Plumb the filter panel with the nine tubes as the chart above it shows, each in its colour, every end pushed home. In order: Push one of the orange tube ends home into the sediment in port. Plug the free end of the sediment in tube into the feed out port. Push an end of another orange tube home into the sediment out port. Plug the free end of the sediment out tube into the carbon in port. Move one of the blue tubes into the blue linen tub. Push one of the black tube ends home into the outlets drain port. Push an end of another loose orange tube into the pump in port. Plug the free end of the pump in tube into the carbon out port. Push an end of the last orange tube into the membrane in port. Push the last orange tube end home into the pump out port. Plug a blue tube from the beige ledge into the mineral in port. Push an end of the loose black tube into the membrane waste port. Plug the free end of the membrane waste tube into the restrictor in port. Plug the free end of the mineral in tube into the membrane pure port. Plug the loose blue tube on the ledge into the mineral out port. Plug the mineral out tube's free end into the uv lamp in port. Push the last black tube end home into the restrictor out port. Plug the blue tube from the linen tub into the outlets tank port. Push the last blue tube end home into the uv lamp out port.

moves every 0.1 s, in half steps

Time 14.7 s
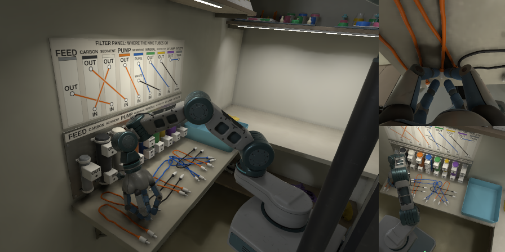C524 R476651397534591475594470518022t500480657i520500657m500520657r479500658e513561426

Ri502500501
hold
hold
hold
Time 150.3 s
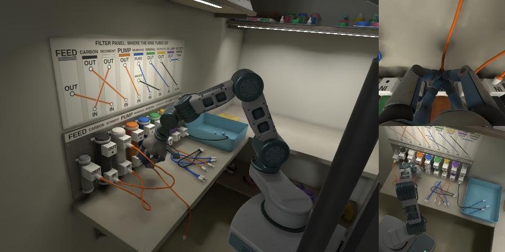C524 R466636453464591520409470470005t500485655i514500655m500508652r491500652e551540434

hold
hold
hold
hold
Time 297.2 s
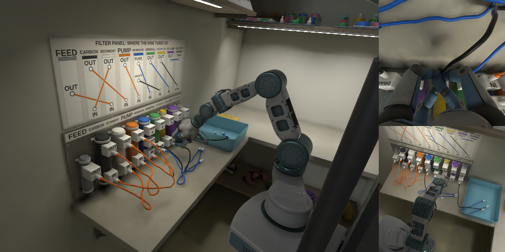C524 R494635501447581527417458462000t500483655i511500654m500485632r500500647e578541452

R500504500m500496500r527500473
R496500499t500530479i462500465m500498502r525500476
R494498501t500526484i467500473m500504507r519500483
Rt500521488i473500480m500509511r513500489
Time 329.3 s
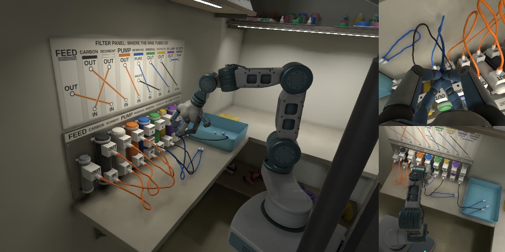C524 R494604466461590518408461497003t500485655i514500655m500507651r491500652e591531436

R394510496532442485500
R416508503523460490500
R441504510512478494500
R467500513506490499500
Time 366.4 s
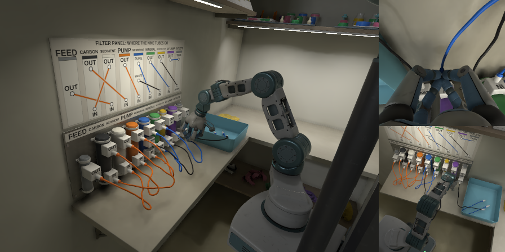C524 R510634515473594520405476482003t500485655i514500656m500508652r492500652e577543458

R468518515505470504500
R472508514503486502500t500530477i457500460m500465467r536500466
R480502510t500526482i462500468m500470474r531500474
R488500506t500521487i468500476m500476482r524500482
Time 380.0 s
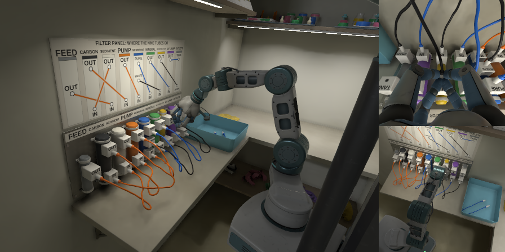C524 R494607501453584526414462467007t500483654i516500655m500509651r493500650e584535446

hold
Rt500529480i456500459m500466468
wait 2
R499498502
R496498502500498500500
R492498504500496500500
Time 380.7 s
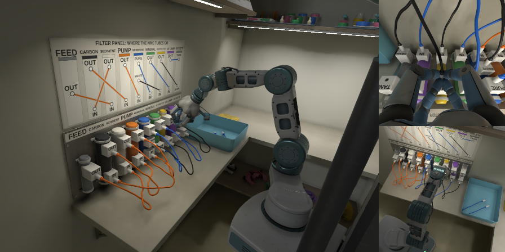C524 R494607502452584526414462466007t500483654i516500655m500509651r493500650e584536447

R491496505498494499500
R489498504
R489500504
R491498505
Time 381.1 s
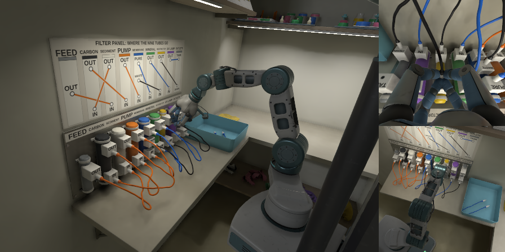C524 R492606502452584524415462464007t500483654i516500655m500509651r493500650e582536448

R491498505
hold
hold
R492500504509500512500
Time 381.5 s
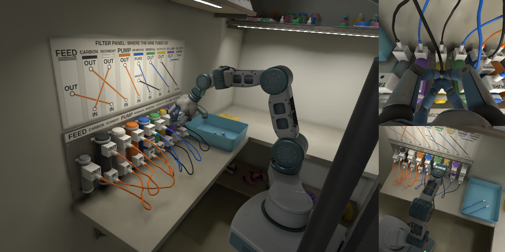C524 R491606503453585524414462464007t500483654i516500655m500509651r493500650e581536449

R492502504516500525500
R499500502518500529500
R496498502517500531500
R495498504517500531500
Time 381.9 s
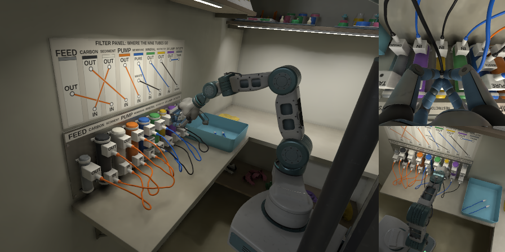C524 R491607503439572533422452460007t500482654i516500655m500509651r493500650e588535445

R492498504518500532500e522506492
R492502504519500530500t500528480i458500462m500465468r534500468e515510494
R491502505519500530500
R491502505517500531500
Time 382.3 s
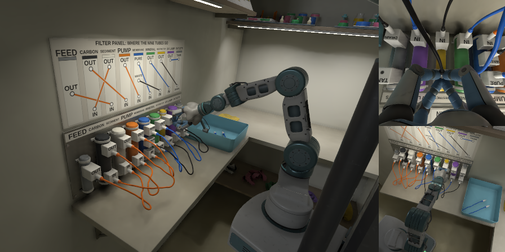C524 R492606503426553541433442453006t500484653i514500654m500509651r493500650e593536443

R488502506516500528500
R483500509511500519500
R475498513505500506500
R469496514498500499500
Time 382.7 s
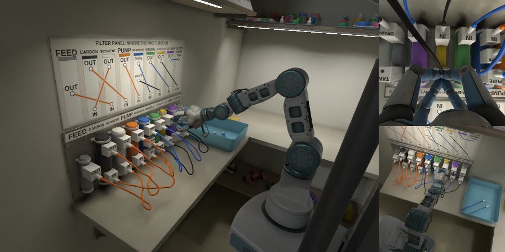C524 R492606502421543543439439450006t500484653i515500654m500509651r493500650e593537443

R468496515496500495500
R468496515498500493500
R471496515496500495500
R472498514498500499500
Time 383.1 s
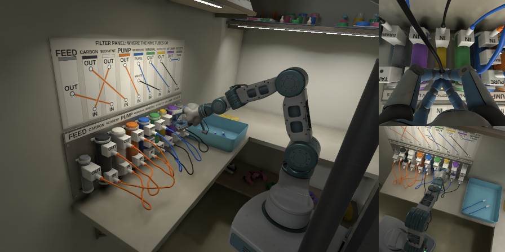C524 R491606503425551541434441453006t500484653i515500654m500509651r493500650e592536443

hold
hold
R484502508
R489502504503500502500
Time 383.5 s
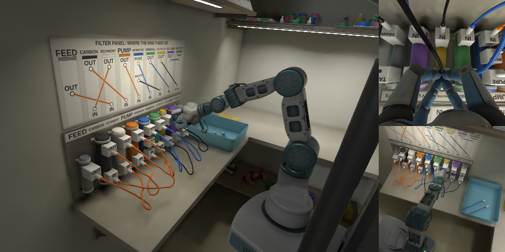C524 R490605503425552541434441453006t500484653i515500654m500509651r493500650e591536444

R496502502502500501500
R500502500500500500500t500527482i460500465m500467471r532500471
R503502500t500523486i465500472m500473478r527500478
R507500498t500518490i471500480m500479485r520500485
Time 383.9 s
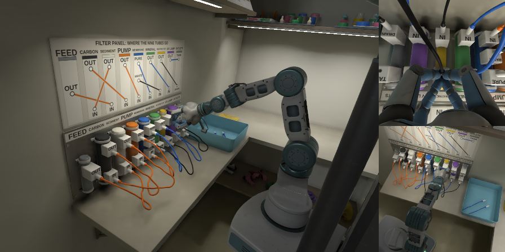C524 R490605503425552541434442453006t500484654i515500654m500509651r493500651e592536443

R512494494t500513494i478500487m500485491r514500491
R518486494t500509496i484500491m500491495r509500495
R532478497497502498500t500506498i489500494m500495498r504500498
R545474507492506497500t500508496i487500492m500492495r507500495
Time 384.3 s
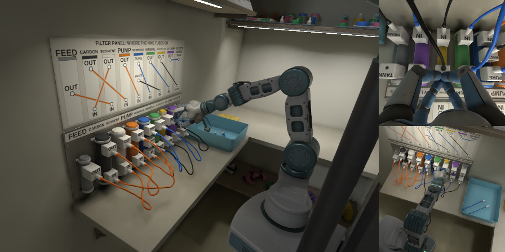C524 R495602503426553541433442454005t500487653i510500652m500511653r491500652e596535441

R551480535485512493500t500516491i476500482m500475482r523500483
R557488560477516490500t500495504i509500505m500507505r491500506
R541494545483512492500t500502500i493500497m500492497r506500498
R515498517t500493504i509500505m500508504r491500505
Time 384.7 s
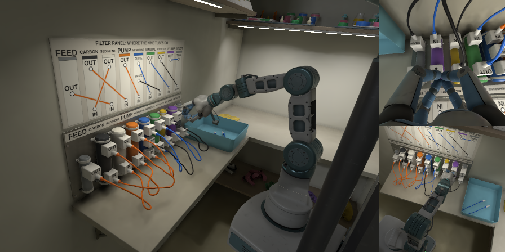C524 R505600512432561541426440468007t500486655i510500653m500512654r490500654e600534442

Rt500496503m500506503
Rm500506503
Rt500499501r496500502
R503502502498500499500
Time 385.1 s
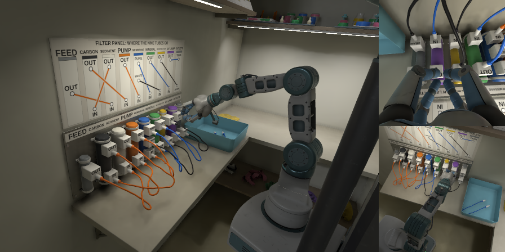C524 R504600511433561541426441468017t500482658i518500657m500518657r483500657e600534442

R509508515494504498500
R523516533491508495500
R538530555485514491500
R550540572479520488500
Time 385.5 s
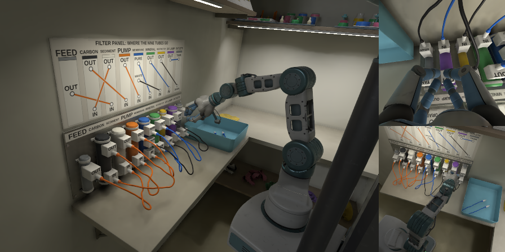C524 R511605520439568540421442479017t500482658i518500657m500518657r482500657e599535445

R557546583477524487500
R559548587475526486500
R561546588477528484500
R561548588479530484500
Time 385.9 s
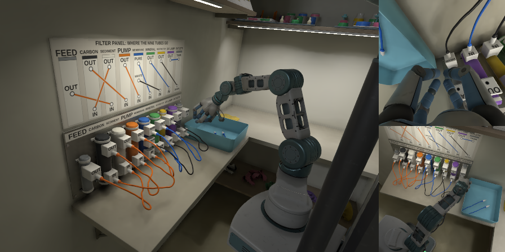C524 R524615538454581537414449505017t500482658i518500657m500518657r482500657e594539457

R562548586481530485500
R561548588484530485500
R561548588484530485500
R559548587485532483500
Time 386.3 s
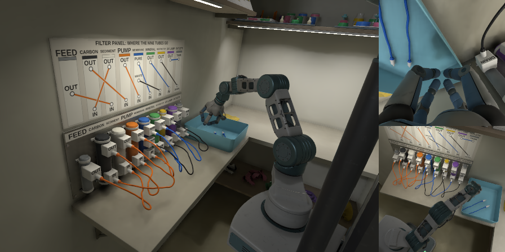C524 R537626557472590534413461530017t500482658i518500657m500518657r482500657e588547471

R559548587488532483500e472562569
R558548585489532484500
R556546584489532484500
R549540576492528484500
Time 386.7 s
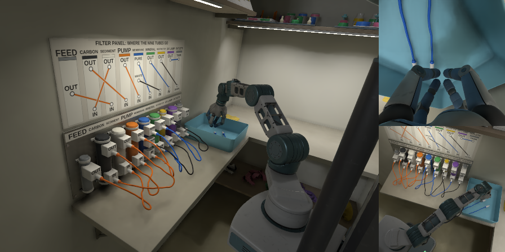C524 R550636575490595529419475553017t500482658i518500657m500518657r482500657e582562486

R535530555497520488500
R523518533499514492500
R511506516
hold
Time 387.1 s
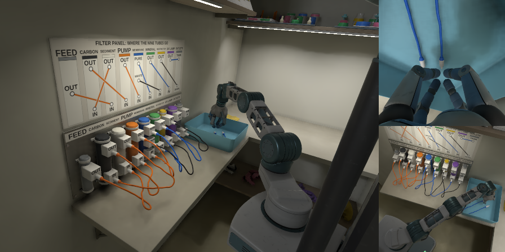C524 R555640581497596528422480560017t500482658i518500657m500518657r482500657e576572493

hold
hold
hold
R498510499504500501500t500497500i503500500m500503500r497500500
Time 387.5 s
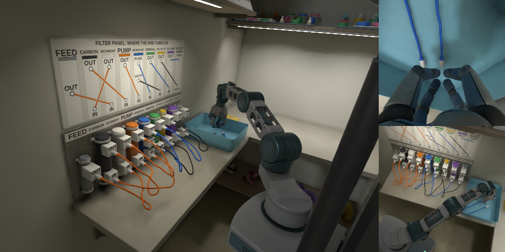C524 R555640581497596529422479559017t500482658i518500657m500518657r482500657e576572493

R501518496512500501500
R503528492516500502500t500498500m500502500
R503534490519500502500
R502536491516500502500
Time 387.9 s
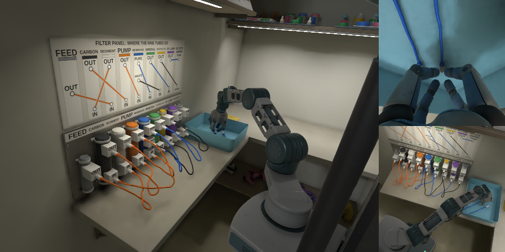C524 R555646580496592540423472557022t500479658i521500657m500521657r479500657e580566489

R501530493509500502500
R500520497
R500512500
hold
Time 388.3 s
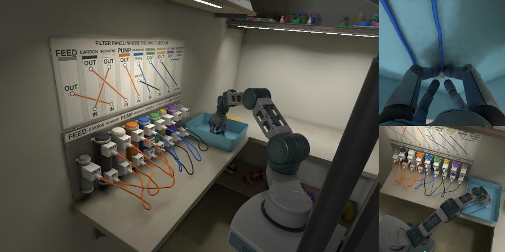C524 R555650579495591542423470556022t500479658i521500657m500521657r479500657e580566488

R500502500
hold
hold
Ri499500501
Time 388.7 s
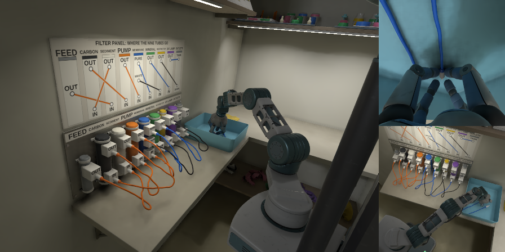C524 R555650579495591542423470556022t500479658i521500657m500521657r479500657e580566488

hold
hold
R500504497
R500506497i499500500m500496500r505500500
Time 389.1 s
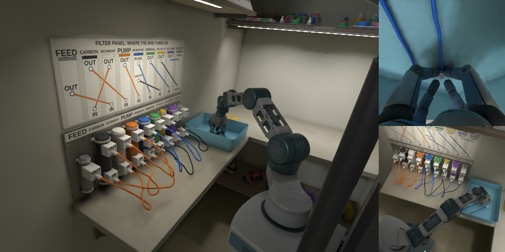C524 R555650579495591542423470556022t500480657i520500658m500521657r479500657e580566488

hold
Ri499500500m500498500r502500500
Rt500514493i478500488m500481489r519500489
Rt500527483i460500471m500464472r536500472
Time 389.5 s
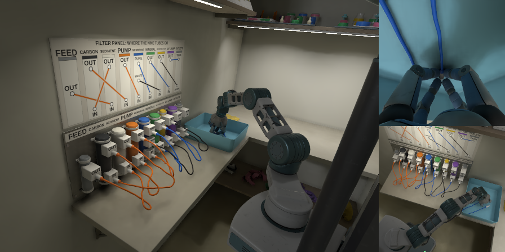C524 R555650579495591542423470556009t500482656i517500657m500510654r490500654e580566488

R500504500t500535474i451500454m500456457r544500457
Ri453500456m500462463r538500463
Rt500529479i457500461m500465468r535500467
hold
Rt500531477i456500457m500463464r537500464
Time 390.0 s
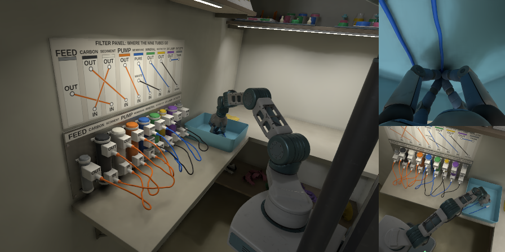C524 R555650579495591542423470556004t500485655i513500655m500508652r492500652e580566488

hold
Ri456500458m500463465
hold
hold
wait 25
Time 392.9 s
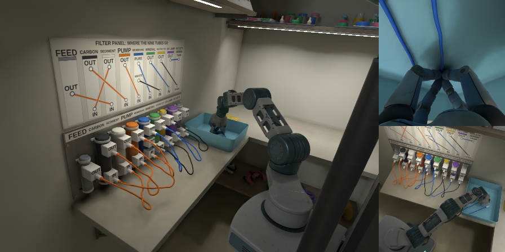C524 R555650579495591542423470556004t500485655i513500655m500508652r492500652e580566488

R500498500
R500490500
R501468498503498500500t500529479i457500461m500465468r535500468
R505446496503496500500t500525483i463500469m500470475r529500475
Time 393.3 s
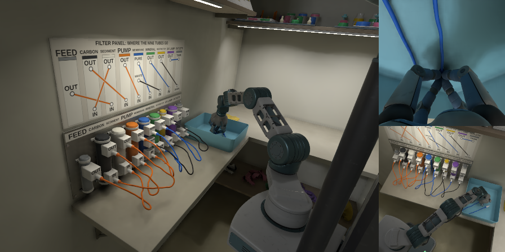C524 R555648579495590542422470555004t500485655i513500655m500508652r492500652e581564487

R514422488503490500500t500520488i469500477m500476482r523500482
R525408481504484498500t500515492i476500484m500483489r517500489e539452462
R535396474508480496500
R541392471508476496500t500519489i470500479m500478484r522500484
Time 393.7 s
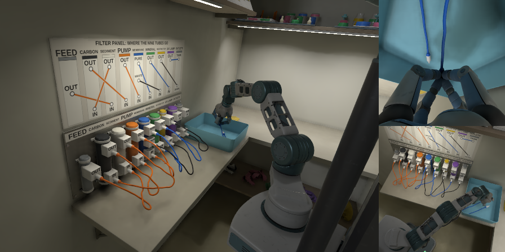C524 R560629575492589546417469546005t500484655i514500655m500509652r491500653e588554479

R539392469508474496500t500522486i466500474m500473479r527500479
R539392469509474495500t500526483i462500469m500469474r531500474
R542392469509476495500t500529480i458500463m500466469r534500469
R539392469509476495500t500531476i455500457m500463463r537500463
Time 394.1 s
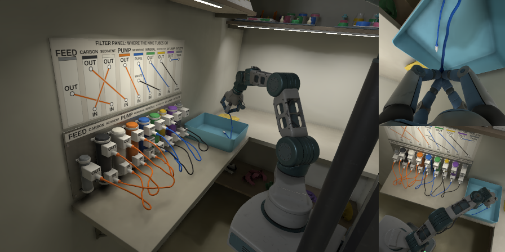C524 R568606569486586550409469527005t500484655i514500655m500509652r492500652e598543468

R532398469508476496500m500463464
R519410466507478498500r537500464
R486440459503484500500t500531477
R451470452498490503500
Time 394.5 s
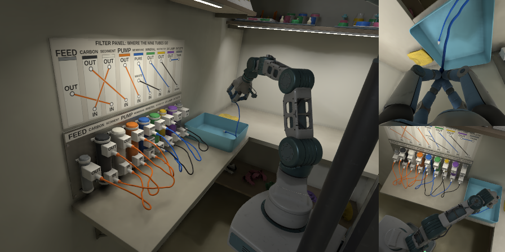C524 R572587561480583552405470512004t500485655i513500655m500508652r492500652e604538458

R418496446492494507500e490494480
R403510442490496510500
R401516441489498511500
R399516441489498511500t500529479i457500461m500465468r535500468
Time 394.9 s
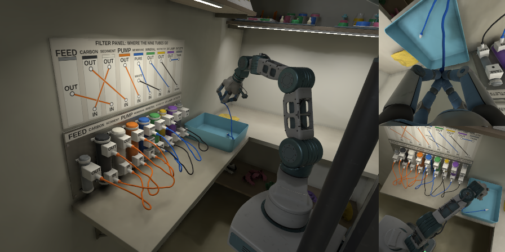C524 R553588549473585546407465511004t500485655i513500655m500508652r492500652e601536454

R396516442489496511500t500525483i462500469m500470475r529500475
R399516441490496510500t500522486i466500474m500474480r526500480
R401520438489492507500
R405526434490484503500
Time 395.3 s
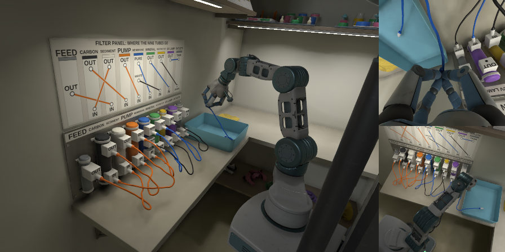C524 R531592536466586539409459510005t500485655i514500655m500509652r492500652e594536452

R416536429493466492500
R425546427497452485500
R434550428498444483500
R441546439499446484500t500524485i464500471m500471477r528500477
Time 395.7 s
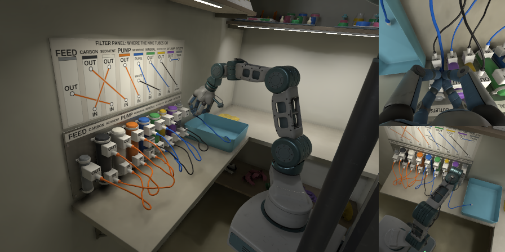C524 R514601521464590525407468483005t500485655i514500655m500509652r492500652e587536453

R451532462499460489500t500527482i460500466m500468472r532500472
R460518486499478494500t500530478i457500460m500464466r536500466
R473508502t500530479m500465467r535500467
R484502508500498500500t500525484i462500469m500470475r530500475
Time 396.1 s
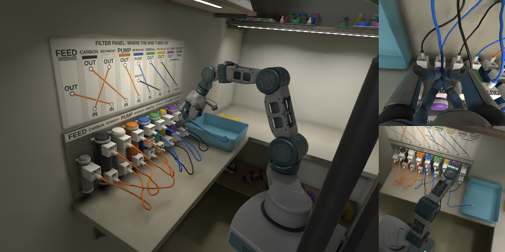C524 R505606516465592517411473465005t500485655i513500655m500508652r492500652e581539456

R489498507t500522487i466500474m500474480r526500480
Rt500522486r526500479
Rt500525483i462500468m500470474r530500474
Rt500528480i458500463m500466469r534500469
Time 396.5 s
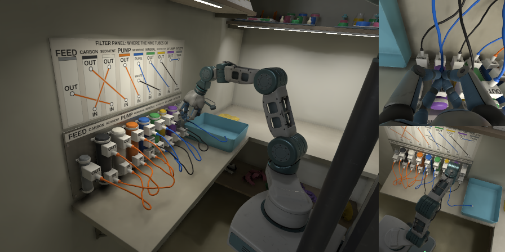C524 R504606517465592517411473464005t500485655i514500655m500509652r492500652e579539457

Rt500531477i455500457m500463464r537500464
hold
hold
hold
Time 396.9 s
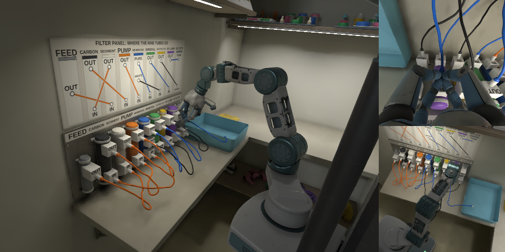C524 R504606517465592517411472464004t500485655i513500655m500508652r492500652e580539457

hold
R514494508503498500500
R532486515507496498500
R560472527515490497500e540492488
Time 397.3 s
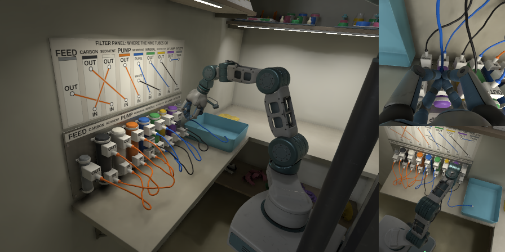C524 R509604519465592520411475461004t500485655i513500655m500508652r492500652e581539456

R579464536521486493500e553490481
R595458544525486491500e556488477
R600456545526484490500
R600456545526484490500
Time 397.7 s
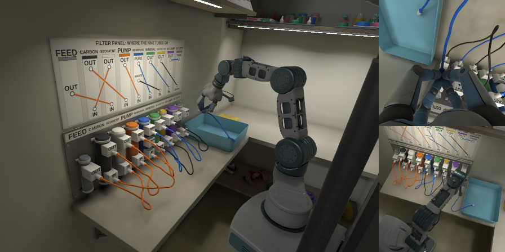C524 R529595528468589532416488448004t500485655i513500655m500508652r492500652e593536451

R601456546526484490500
R600458547524484488500
R600456547525486487500
R598456546525486487500
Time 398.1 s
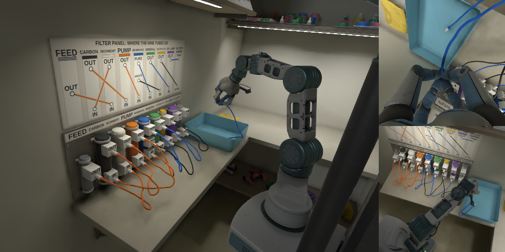C524 R550586539470584545422506438004t500485655i513500655m500508652r492500652e603534447

R591462540523486487500
R556478529515490491500
R515498514
R459522494492504501500
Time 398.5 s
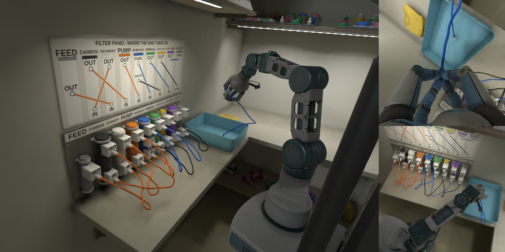C524 R559582544472582550426514434004t500485655i513500655m500508652r492500652e608534445

R420540476478512508500
R396550467472518514500
R393552465469522514500
R395552466467524513500e444520543
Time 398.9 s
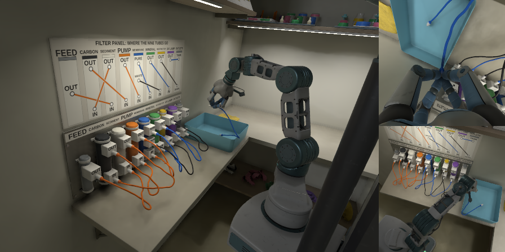C524 R538593536470588536417495444004t500485655i513500655m500508652r492500652e598535451

R398552469467524513500
R408554474466526511500
R422550483469528511500
R441538495475522509500
